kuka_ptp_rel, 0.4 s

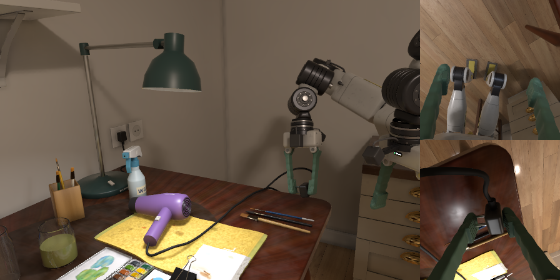R joints 15 112 52 134 -65 27 127, 505 -321 59, 15 34 -93, -57 80 19, 40. L joints 170 0 -86 102 -84 40 -164, 458 -28 115, -9 0 -100, 0 -100 0, 124. Torso joints 122. Camera 946 408 441, -23 -94 -27, -97 25 -4

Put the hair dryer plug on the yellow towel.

R: PTP_REL {A1 0.39, A2 0.11, A3 0.18, A4 -0.12, A5 -0.21, A6 0.51, A7 0.10}
R: GRIP(29.5)
